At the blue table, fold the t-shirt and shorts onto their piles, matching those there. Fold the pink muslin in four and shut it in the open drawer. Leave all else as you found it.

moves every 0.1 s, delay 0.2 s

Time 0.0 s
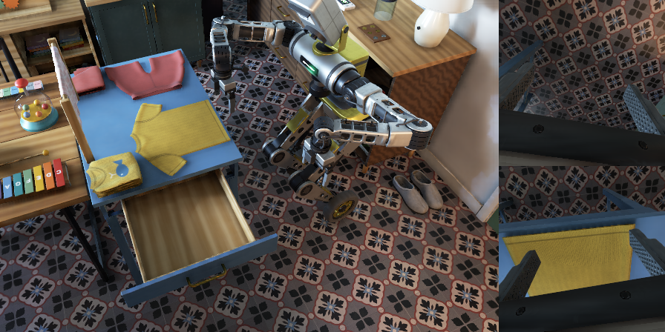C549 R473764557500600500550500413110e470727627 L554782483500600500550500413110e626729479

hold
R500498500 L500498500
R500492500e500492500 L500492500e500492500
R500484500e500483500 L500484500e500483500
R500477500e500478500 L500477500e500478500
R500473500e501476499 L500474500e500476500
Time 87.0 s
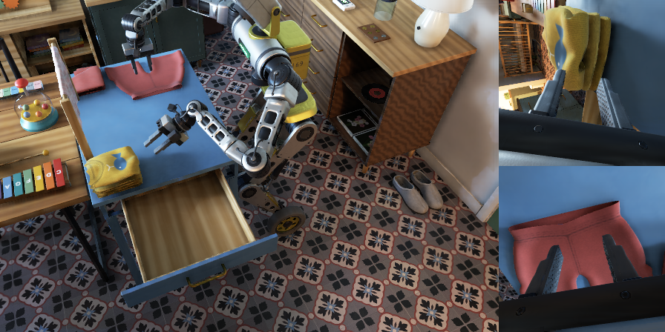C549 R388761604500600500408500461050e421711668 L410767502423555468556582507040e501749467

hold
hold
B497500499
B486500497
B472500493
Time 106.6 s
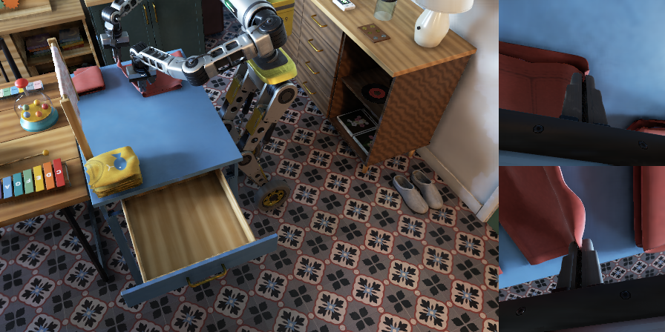C549 R351777645490599493408488462004e402707704 L384783602481597514409488460003e450721549

R518482507498500502500 L509490504497500504500
R519483508498500502500 L510491505497499504500
R520484509498500502500 L511491505497499504500
R521486509497500502500 L511492505497500504500e500493495
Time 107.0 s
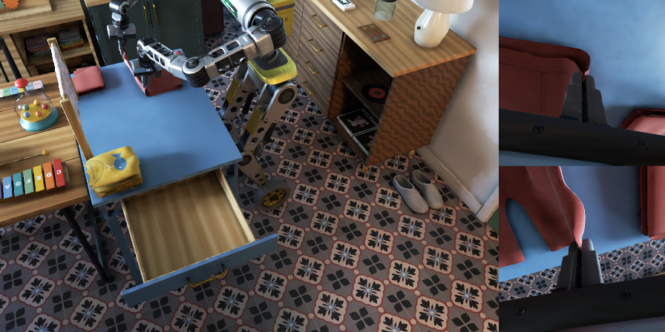C549 R358770648487599490409484462004e405703711 L387779603476596510410482460003e451720546

R522488510497500502500 L512493505497499505500
R523490510498500502500 L512494505496499505500
R524492510498500502500 L512495505496500505500
R525494511497500502500 L513496506497500504500
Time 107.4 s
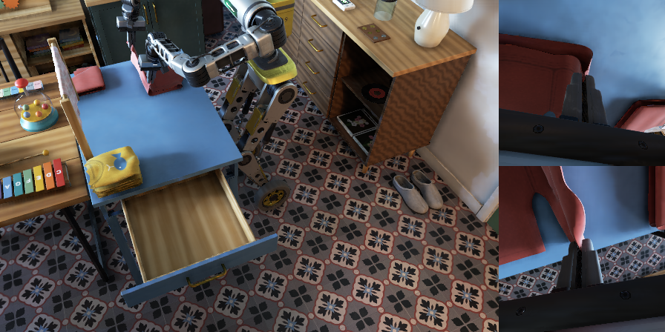C549 R369763653483598486410479463004e414701723 L393775605468595505413472460003e452717543

R525497511497500502500 L513497506497499504500
R524499511498500502500 L513498506496499505500
R524502510498500502500 L513500506496499505500
R524504510497500502500 L513501506497499505500
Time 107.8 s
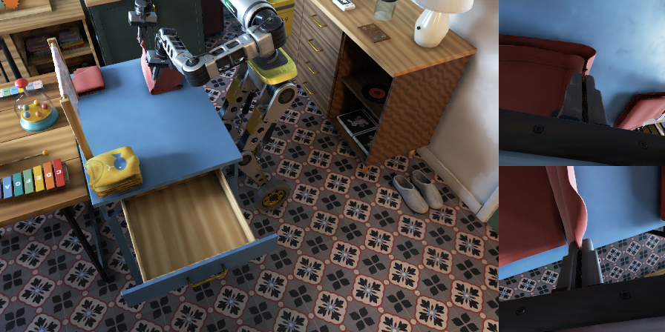C549 R380761658479596482410474464004e423700732 L399773608461592499415464461003e451717543

R523506511497500502500 L512502505497500504500
R522508510498499502500 L512502505497500504500
R521510509498500502500 L511504505497499504500
R519511509498500502500 L510505504496499504500
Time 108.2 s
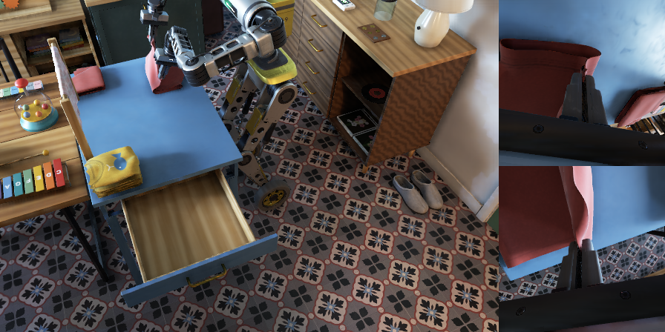C549 R391764662476595478412470464004e433700739 L405774610455589495418456462003e451717544

R518512508498500502500 L509505504496499505500
R517513507498500502500 L509505504497499505500
R515514507498500502500 L508505503498500504500
R514514506497500502500 L507506503498500503500
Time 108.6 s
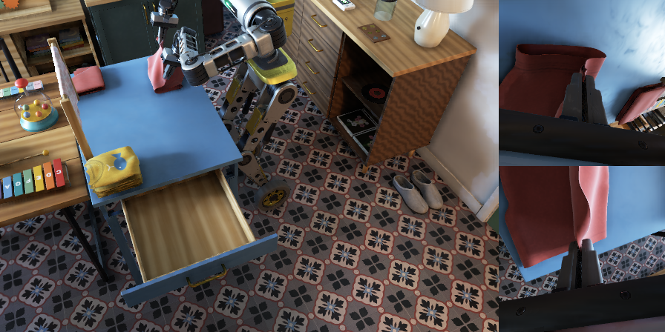C549 R399769665473593476413466465004e440699743 L409776612448585490422449464003e451719547

R513513506498500502500 L507506503497499503500e497500507
R512513506498500502500 L506505502497499504500e497500508
R509513505 L504505502497500504500
R508513504499500501500 L504506502498500503500
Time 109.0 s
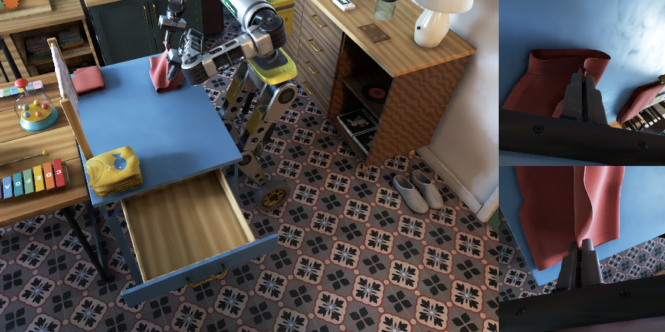C549 R405775668470591472414462467004e446697745 L412778613444582487426443465003e450720550

R507512503499500501500 L504506501498499503500
R506510503499500502500 L504504501498499502500
R504506502499500501500 L502502500
R502502501 L500501499499500501500
